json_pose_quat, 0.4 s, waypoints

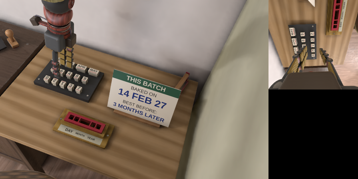R 560 -51 135, 2 11 -99, -93 37 2, 50. Camera -30 -222 785, 60 -10 -79, -5 -100 8
{"arm": {"position": [0.560, -0.051, 0.135], "rotation": [0.041, -0.562, 0.825, 0.038], "gripper": 0.050}}

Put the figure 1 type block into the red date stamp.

{"arm": {"position": [0.570, -0.029, 0.068], "rotation": [-0.007, -0.563, 0.827, 0.003], "gripper": 0.036}}
